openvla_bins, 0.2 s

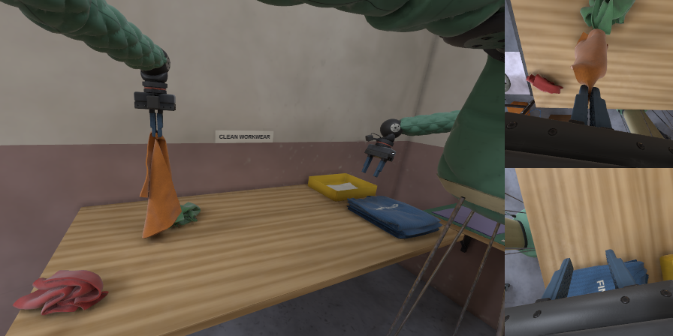R 531 19 1015, -38 91 12, -40 -29 87, 51. L -303 -112 718, -8 96 28, 98 1 22, 5. Base. Camera 531, 7 -96 -28

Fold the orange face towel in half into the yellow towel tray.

121 121 133 123 125 136 118 146 114 128 128 152 136 6 128 128 128
